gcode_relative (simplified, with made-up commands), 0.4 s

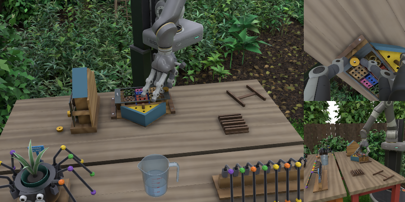R 302 -255 105, 0 0 -100, 16 -99 0, 33, tips 0 -29 175, 30 122 159, 0 27 177, -30 122 160. Base. Camera 1219 -1091 863, -64 53 -56, 65 76 -4

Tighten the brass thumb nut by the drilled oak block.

G91 G1 X0.1 Y-0.8 Z0.5 A-0.2 B0.0 C47.9 S33.4
M100 (index) 0.0 0.9 -0.8
